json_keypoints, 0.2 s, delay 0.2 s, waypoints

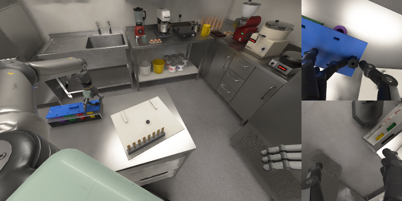R 378 -304 367, 0 0 -100, 0 100 0, 126, tips 0 -75 145, 23 74 147, 0 74 147, -23 74 147. L 471 631 108, -1 0 -100, 81 -58 -1, 26, tips 0 25 145, 23 -79 145, 0 -18 146, -23 -81 144. Base. Head 25 47. Camera 126 36 753, 61 29 -74, 43 -90 0
{"right": {"points": [378.0, -303.5, 487.0, 377.8, -376.6, 367.0, 377.9, -230.5, 367.0], "thumb": [0.0, -75.3, 145.1], "index": [23.0, 73.6, 146.7], "middle": [0.0, 73.6, 146.7], "ring": [-23.0, 73.6, 146.7]}, "left": {"points": [472.6, 630.8, 228.1, 489.9, 617.2, 107.9, 452.4, 644.1, 108.3], "thumb": [0.0, 25.4, 144.6], "index": [23.0, -78.5, 145.2], "middle": [0.0, -18.4, 145.8], "ring": [-23.0, -80.6, 144.3]}, "base": [0.0, 0.0, 0.000], "head": [0.443, 0.824]}

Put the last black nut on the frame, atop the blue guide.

{"right": {"points": [377.9, -303.6, 487.0, 377.8, -376.6, 367.0, 377.9, -230.5, 367.1]}, "left": {"points": [472.7, 629.4, 238.7, 492.4, 614.2, 118.4, 450.1, 644.4, 118.9], "thumb": [0.0, 26.5, 144.5], "index": [23.0, -92.5, 137.2], "middle": [0.0, -23.1, 146.0], "ring": [-23.0, -93.6, 136.3]}, "base": [0.0, 0.1, 0.000], "head": [0.441, 0.824]}
